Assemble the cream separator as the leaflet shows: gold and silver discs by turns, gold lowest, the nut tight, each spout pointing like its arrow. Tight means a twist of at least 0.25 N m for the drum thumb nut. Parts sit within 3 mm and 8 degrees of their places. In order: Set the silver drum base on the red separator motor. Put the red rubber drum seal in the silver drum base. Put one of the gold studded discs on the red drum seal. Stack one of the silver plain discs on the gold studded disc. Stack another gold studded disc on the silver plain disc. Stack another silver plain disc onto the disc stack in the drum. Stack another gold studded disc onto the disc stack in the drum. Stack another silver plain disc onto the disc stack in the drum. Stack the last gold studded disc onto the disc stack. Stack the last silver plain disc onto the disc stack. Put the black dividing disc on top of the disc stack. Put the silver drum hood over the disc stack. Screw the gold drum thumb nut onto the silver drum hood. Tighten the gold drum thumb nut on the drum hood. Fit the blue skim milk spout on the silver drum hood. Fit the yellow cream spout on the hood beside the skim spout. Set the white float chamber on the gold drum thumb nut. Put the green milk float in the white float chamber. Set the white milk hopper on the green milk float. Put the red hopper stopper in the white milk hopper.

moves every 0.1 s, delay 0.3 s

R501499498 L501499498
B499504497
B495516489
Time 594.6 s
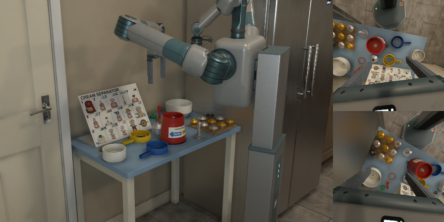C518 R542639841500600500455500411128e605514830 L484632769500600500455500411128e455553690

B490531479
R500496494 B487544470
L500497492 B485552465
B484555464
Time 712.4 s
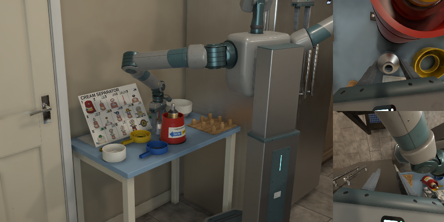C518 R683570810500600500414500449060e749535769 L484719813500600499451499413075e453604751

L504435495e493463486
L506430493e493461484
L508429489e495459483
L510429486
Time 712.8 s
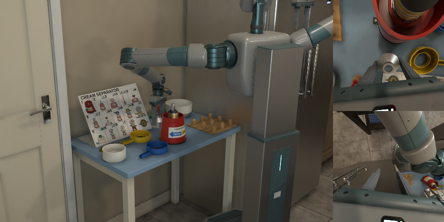C518 R682569810500600500414500449060e749535768 L484706813500600500451499413075e451598748

L514432481
L518434476
L524439469
L528446462e499473475
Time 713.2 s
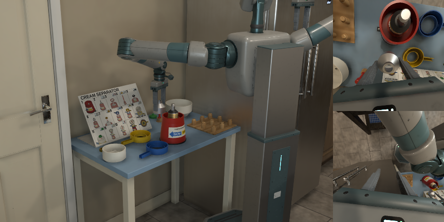C518 R682570810500600500414500449060e749535769 L487683810500600500451500413075e449585742

L534460454e500479477
L537475450e500487480
L534495455
L527510465
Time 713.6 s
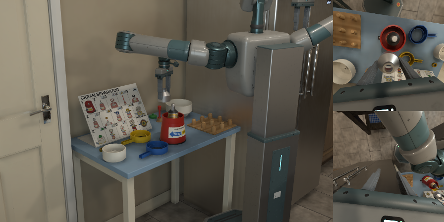C518 R682570810500600500414500449060e749535769 L495663799499600500451500413075e448575733

L517514478
hold
hold
hold
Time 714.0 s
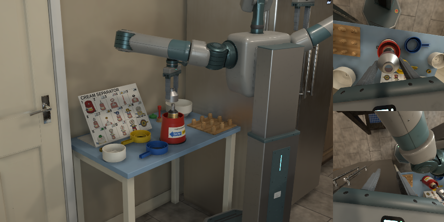C518 R683569809500600500414500449060e749535769 L505661786499600499451499413075e448573728

hold
L501509499
L501520499
L501533499
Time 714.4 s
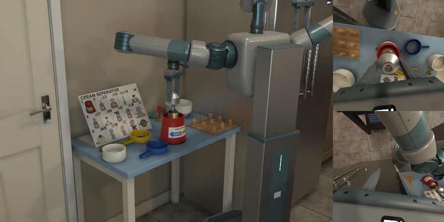C518 R682569810500600500414500449060e749535769 L506663784500600499451499413075e448574728

L500540499e499522509
L500541499e500521510
L501538498
L501530499
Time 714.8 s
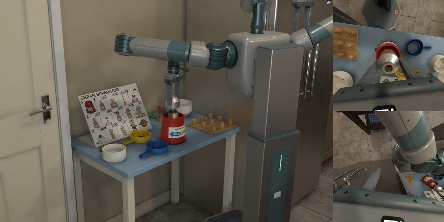C518 R682569810500600500414500449060e749535769 L507670784500600499451499413075e447578729

L501522499
L500512499
hold
hold
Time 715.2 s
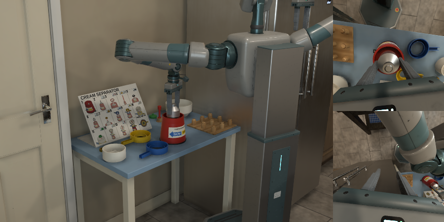C518 R682569810500600500414500449060e749535769 L507683784500600499451499413075e447585732

L501499499
hold
hold
L500499499500500500513
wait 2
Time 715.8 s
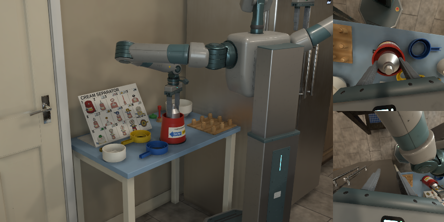C518 R682569809500600500414500449060e749535769 L507685784500600499451499413075e447587733

hold
hold
hold
L501485500
L500470499500499500500
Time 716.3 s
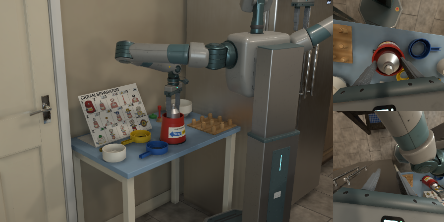C518 R682570810500600500414500449060e749535769 L506685784500600499451499413088e447587733

L498454498501494500500e500474486
L493447496500486500500e500470480
L483452492500472500500e500475469
L472463487500460500464e499486456
L459481481500451500500e499499444
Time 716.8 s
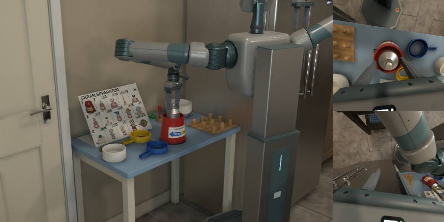C518 R682570810500600500414500449060e749535769 L506678784500600499452499412088e447583730

L449495477500448500500
L442508474500449500500
L439517472499451500500
L439524472499455500500
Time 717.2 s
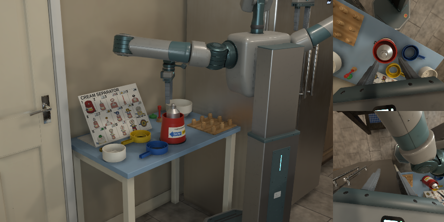C518 R683570810500600500414500449060e749535769 L498664781500600499490499401058e447577717

L439528473500458501500
L440532474500460501500
L441534474500462501500
L442535474500463501500
